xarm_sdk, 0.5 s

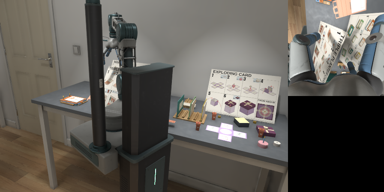R 435 -291 306, 8 -3 -100, -25 -97 1, 126, tips 0 -72 158, 124 0 138, 0 72 158, -124 0 138. Base. Camera -679 553 557, 66 -68 -33, -71 -70 3
arm.set_servo_cartesian([434.8, -291.2, 305.5, 179.3, -4.7, -14.5])
arm.set_gripper_position(666)
arm.move_thumb(0.0, -72.4, 157.8)
arm.move_index(124.4, 0.0, 137.8)
arm.move_middle(0.0, 72.2, 158.0)
arm.move_ring(-123.9, 0.0, 138.3)
base.move(0.0, 0.0, 0.0)

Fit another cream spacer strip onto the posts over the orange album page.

arm.set_servo_cartesian([324.5, -389.6, 307.4, 180.9, -4.9, -29.3])
arm.set_gripper_position(669)
arm.move_thumb(0.0, -72.6, 157.8)
arm.move_index(124.5, 0.0, 137.5)
arm.move_middle(0.0, 72.6, 157.9)
arm.move_ring(-123.9, 0.0, 138.1)
